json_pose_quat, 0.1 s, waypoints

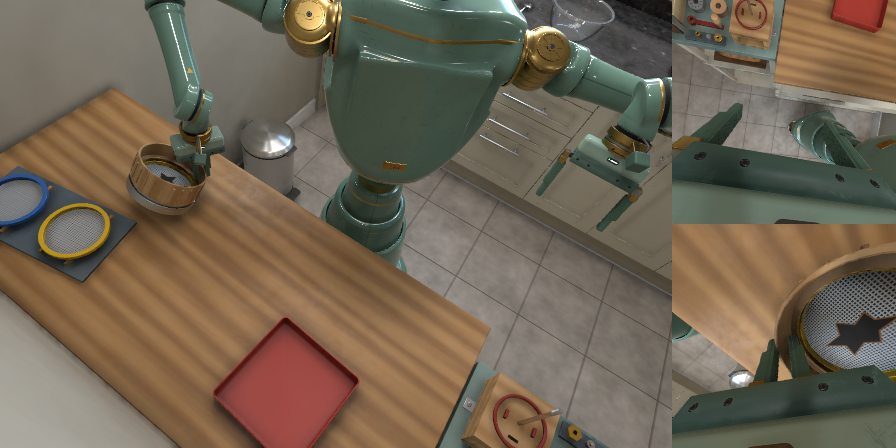R 193 -477 66, 5 -5 -100, 54 -84 7, 16. L 367 289 321, 34 -21 -92, -55 -83 -1, 110. Base. Camera 849 -188 891, -55 6 -83, -7 99 12
{"right": {"position": [0.193, -0.477, 0.066], "rotation": [0.032, 0.958, 0.284, 0.015], "gripper": 0.016}, "left": {"position": [0.367, 0.289, 0.321], "rotation": [0.052, 0.937, -0.284, 0.198], "gripper": 0.110}, "base": [0.000, 0.000, 0.000]}

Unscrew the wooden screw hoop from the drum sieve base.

{"right": {"position": [0.192, -0.476, 0.063], "rotation": [0.024, 0.958, 0.285, 0.008], "gripper": 0.000}, "left": {"position": [0.368, 0.289, 0.322], "rotation": [0.051, 0.937, -0.284, 0.199]}}
